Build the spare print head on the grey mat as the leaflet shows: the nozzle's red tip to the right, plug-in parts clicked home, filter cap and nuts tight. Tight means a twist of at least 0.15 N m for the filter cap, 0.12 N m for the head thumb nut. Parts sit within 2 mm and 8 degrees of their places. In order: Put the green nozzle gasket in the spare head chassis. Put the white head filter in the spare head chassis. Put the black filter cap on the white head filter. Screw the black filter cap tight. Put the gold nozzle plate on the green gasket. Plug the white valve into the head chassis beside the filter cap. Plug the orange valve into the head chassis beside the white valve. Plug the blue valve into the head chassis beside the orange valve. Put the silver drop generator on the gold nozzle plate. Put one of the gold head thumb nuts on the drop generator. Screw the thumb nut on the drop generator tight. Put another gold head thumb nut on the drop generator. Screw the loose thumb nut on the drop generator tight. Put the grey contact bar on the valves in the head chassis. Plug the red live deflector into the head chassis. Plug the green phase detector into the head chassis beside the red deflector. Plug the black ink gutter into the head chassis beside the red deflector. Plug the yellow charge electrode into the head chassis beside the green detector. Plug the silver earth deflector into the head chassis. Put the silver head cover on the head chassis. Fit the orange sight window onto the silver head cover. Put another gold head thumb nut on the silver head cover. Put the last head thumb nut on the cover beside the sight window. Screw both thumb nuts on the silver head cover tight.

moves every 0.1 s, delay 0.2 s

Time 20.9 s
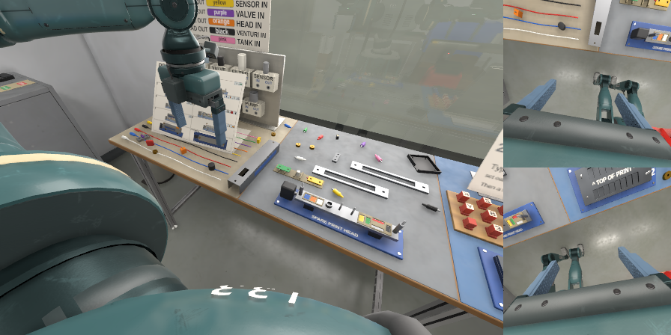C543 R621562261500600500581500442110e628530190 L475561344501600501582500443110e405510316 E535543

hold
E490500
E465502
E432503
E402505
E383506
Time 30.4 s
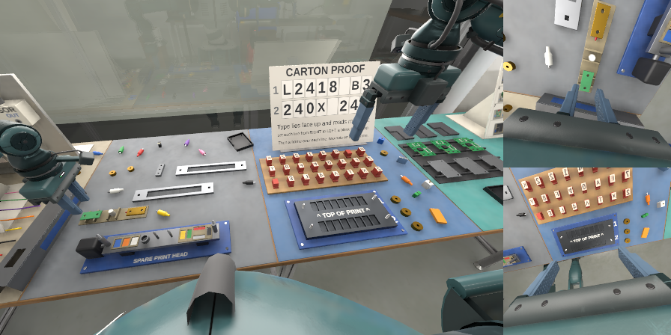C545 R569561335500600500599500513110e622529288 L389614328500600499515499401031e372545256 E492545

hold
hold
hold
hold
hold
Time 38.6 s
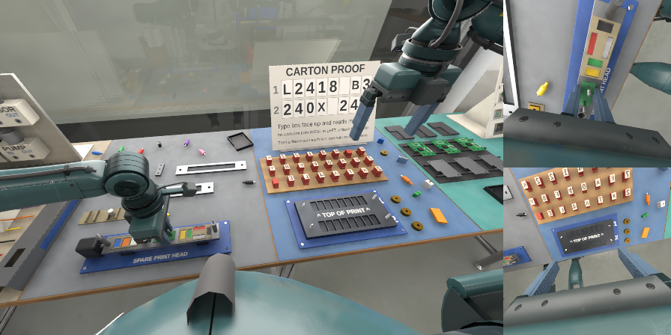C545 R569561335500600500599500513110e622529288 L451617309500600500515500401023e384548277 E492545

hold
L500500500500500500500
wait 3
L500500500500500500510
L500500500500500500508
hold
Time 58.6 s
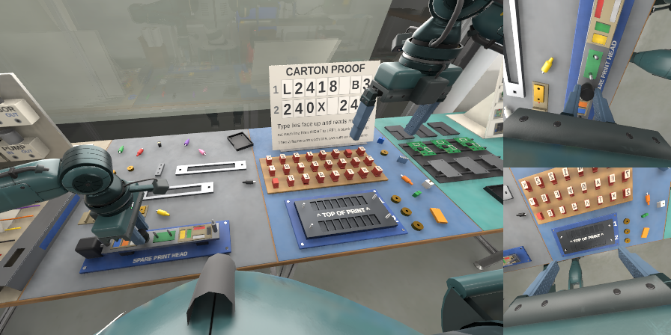C545 R569561335500600500599500513110e622529288 L438612307500600500514500401025e376550265 E492545

L500495500
L500489500500500500492
L500490500
L500495501500500500492
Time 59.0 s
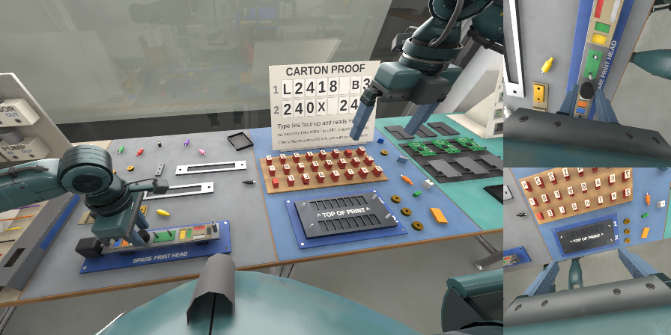C545 R569561335500600500599500513110e622529288 L438609307500600500514500401024e376549265 E492545

hold
L500501500500500500494
hold
hold
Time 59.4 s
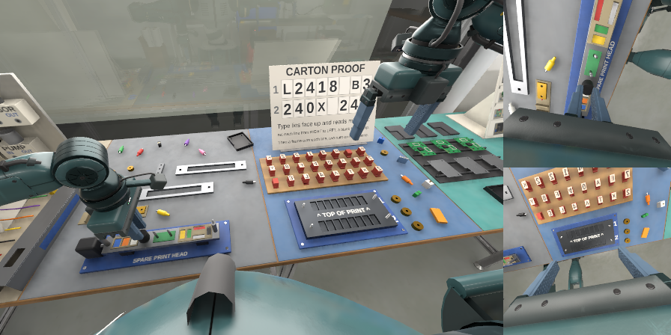C545 R569561335500600500599500513110e622529288 L438608307500600500514500401012e376549265 E492545

L500503500
L500507500500501500500
L500507500500517500500
L500504500500539500500
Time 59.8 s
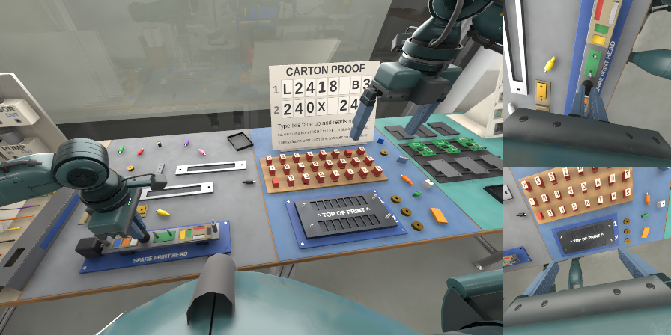C545 R569561335500600500599500513110e622529288 L438609307500600500514500401010e376549265 E492545

L500504500499552500500
L500504500499554500500
L500504500500555500500e500496501
L500504500500555499500e501496501
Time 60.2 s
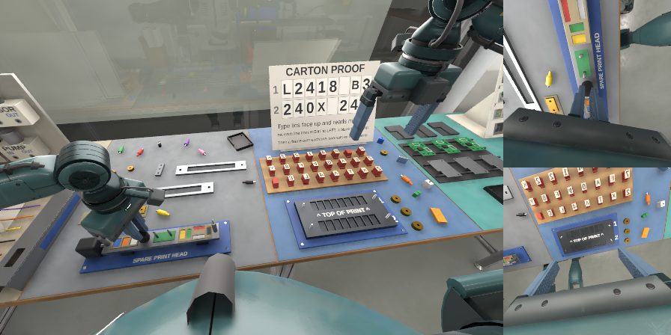C545 R569561335500600500599500513110e622529288 L438609307500600500456500410010e376549265 E492545

L500504500499555499500e500499500
L500504501499555500500e499497501
L500504501500555500500
L500504501500555500500
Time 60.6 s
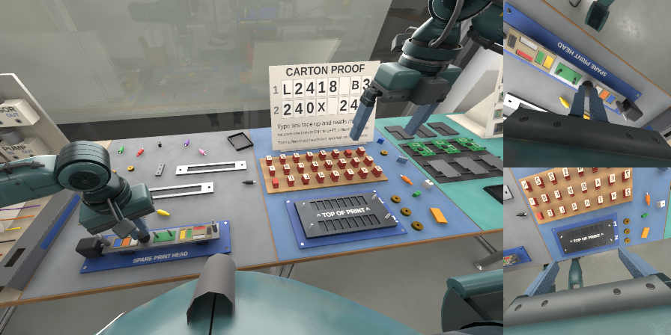C545 R569561335500600500599500513110e622529288 L438609307500600500402500482010e376547266 E492545

L500504501500555499500
L500504501500555499500
L500501501500539500500
L500497501500515500500
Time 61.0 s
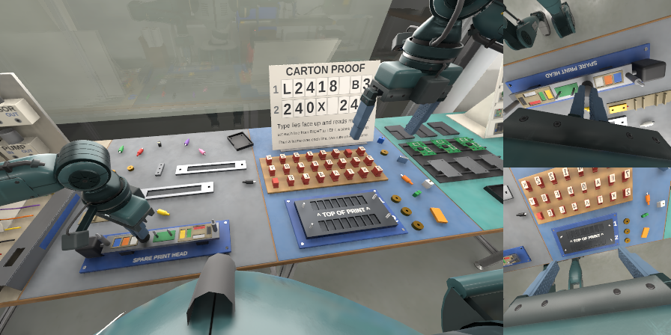C545 R569560335500600500599500513110e622529288 L438609307500600500415500553010e376546266 E492545

L500496501500486500500
L500497500500459500500e501497501
L500499500500445500500
L500500500501442500500
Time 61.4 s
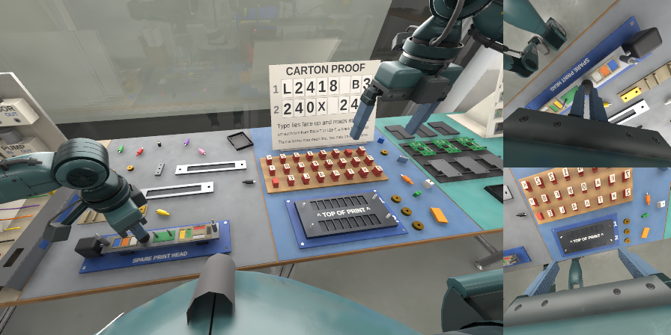C545 R569560335500600500599500513110e622529288 L438608307500600500417500556010e376546265 E492545

L500501500500443501500
L500500500500443500500
L500500500500442500500e500499500
L500500500500441501500
